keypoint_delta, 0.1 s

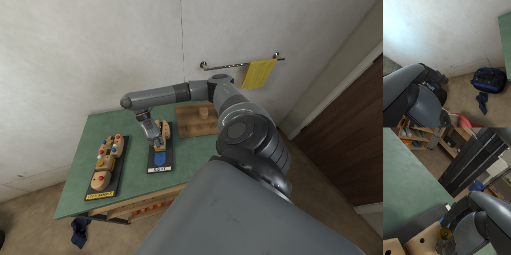R -169 541 363, 0 100 0, 52 0 -85, 21, tips 16 26 124, 25 65 125, 6 63 125, -13 40 67. L -559 274 -204, 0 100 0, 79 0 -61, 96, tips 17 13 122, 29 -106 123, 6 -107 125, -18 -107 121. Base. Head -52 50. Camera 630, 0 77 64, 100 0 0

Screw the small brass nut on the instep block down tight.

R500500500512500487487500513t501511498i499493499m500497498r500500497 L500500500 B500500500
